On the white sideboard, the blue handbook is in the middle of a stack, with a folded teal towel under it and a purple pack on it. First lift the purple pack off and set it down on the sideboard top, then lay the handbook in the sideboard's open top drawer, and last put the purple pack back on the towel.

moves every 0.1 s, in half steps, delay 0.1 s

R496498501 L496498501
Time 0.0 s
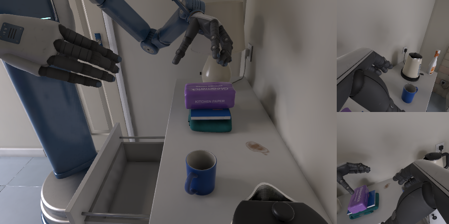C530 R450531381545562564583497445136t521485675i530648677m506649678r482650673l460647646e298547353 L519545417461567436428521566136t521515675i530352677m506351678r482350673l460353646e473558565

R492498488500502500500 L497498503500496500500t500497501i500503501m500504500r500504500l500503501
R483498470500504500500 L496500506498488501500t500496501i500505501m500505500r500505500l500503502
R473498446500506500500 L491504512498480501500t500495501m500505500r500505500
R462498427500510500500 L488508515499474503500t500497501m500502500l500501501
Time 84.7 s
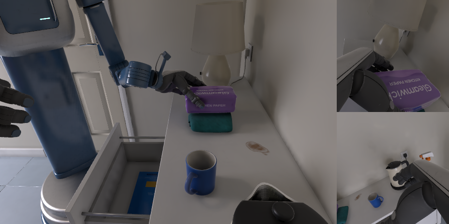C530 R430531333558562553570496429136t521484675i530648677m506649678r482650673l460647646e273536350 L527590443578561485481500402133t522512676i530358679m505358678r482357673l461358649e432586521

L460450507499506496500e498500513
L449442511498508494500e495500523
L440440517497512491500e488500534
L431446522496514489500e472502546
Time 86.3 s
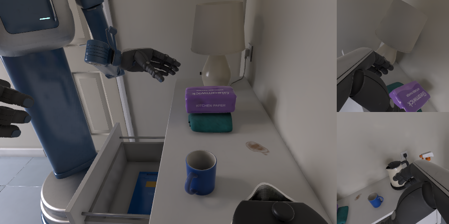C530 R430531332558562553570496429136t521484675i530648677m506649678r482650673l460647646e273536350 L496566452580547463458501409130t522510677i530358679m505358678r482357673l461358649e417586546

hold
hold
hold
hold
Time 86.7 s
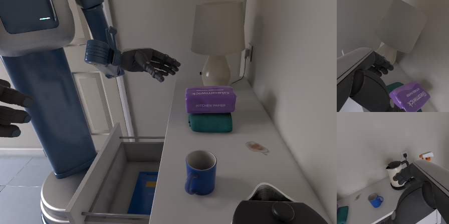C530 R430531333558562553570496429136t521484675i530648677m506649678r482650673l460647646e273536350 L496566452580547463458501409130t522510677i530358679m505358678r482357673l461358649e417586546

hold
hold
hold
hold
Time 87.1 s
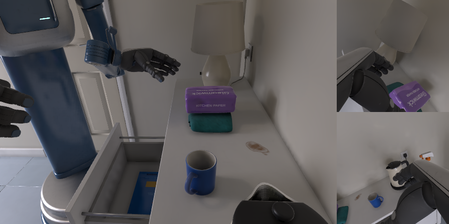C530 R430531333558562553570496429136t521484675i530648677m506649678r482650673l460647646e273536350 L496566452580547463458501409130t522510677i530358679m505358678r482357673l461358649e417586546

done
